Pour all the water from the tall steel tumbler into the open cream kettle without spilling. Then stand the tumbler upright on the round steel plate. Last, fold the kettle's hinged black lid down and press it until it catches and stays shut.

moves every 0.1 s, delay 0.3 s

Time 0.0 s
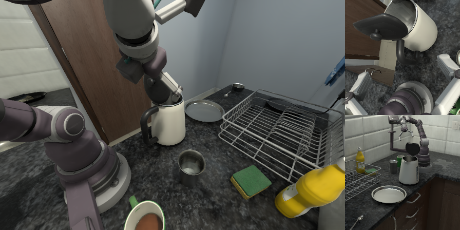C537 R490523307500574567585536461092e446501260

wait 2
R501501499499500498500
R504502498497501495500
R507503497495502491500
R510504496492503488500
R513506495489503485500e485487517
R516509493487502483500e484484523
R518513492485501482500e484483528
R520517490484500482500e487483532
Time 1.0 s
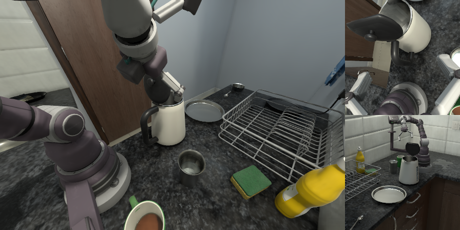C537 R491524306506577564587528458092e444500262

R520521489483499483500e491483536
R520527487483499486500e497485539
R518533485484498490500e504486540
R515538484487498493500e513489539
R512543483491498496500e521492536
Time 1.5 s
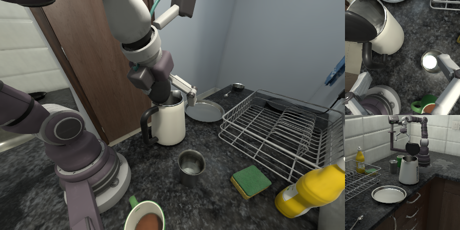C537 R498529303526584547589498454092e439493272

R508546483497499499500
R504547483502501501500
R500546484507503502500e539503514
R497543486511506501500
R496538488515510500500
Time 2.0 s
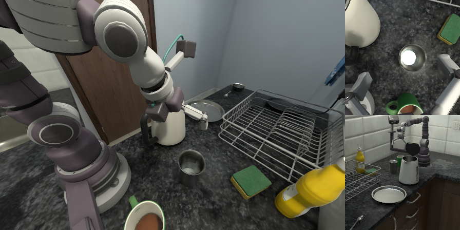C537 R504544297533588534589482459092e444489287

R496533489518513499500
R497526489518516498500e533514483
R498521489518517496500e527514479
R499515489517518495500
R500511489515517495500
